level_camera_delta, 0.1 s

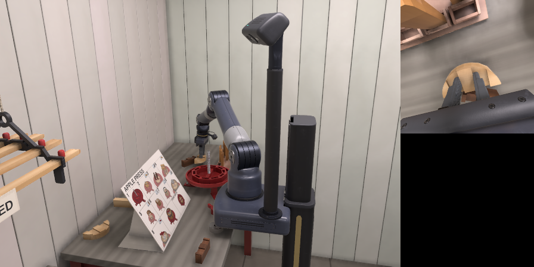R -16 754 1917, -6 100 3, -29 1 -96, 26. Base. Camera 817, -1 31 95, 100 3 0

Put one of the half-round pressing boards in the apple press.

R508467485499501500488 B500500500
